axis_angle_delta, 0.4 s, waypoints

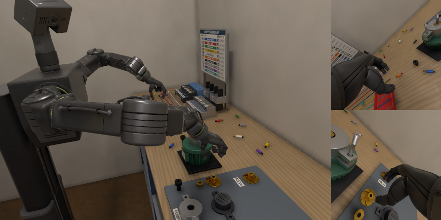R 565 -166 127, 0 0 -100, 100 0 0, 47, tips 12 9 104, 20 69 105, 6 69 105, -9 35 51, -18 33 47. L 451 270 240, 0 0 -100, -100 0 0, 38, tips 12 -14 104, 20 -65 106, 6 -65 106, -9 -34 55, -18 -33 50. Base. Camera 285 -818 604, 17 91 -37, 97 -22 -9

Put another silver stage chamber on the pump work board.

right position: -0.2 6.5 8.9; rotation: -0.08 0.22 0.97 1.0; gripper: 8.1; thumb: 0.0 -2.0 -0.1; index: 0.0 2.0 -0.1; middle: 0.0 2.1 0.0; ring: 0.0 -0.1 0.4; little: 0.0 0.0 0.2
left position: 0.0 0.0 0.0; rotation: -0.38 0.11 0.92 0.9; gripper: 3.8; thumb: 0.0 0.0 0.0; index: 0.0 -0.1 0.0; ring: 0.0 0.0 -0.1; little: -0.1 0.0 -0.1
base: 0.0 0.0 0.0
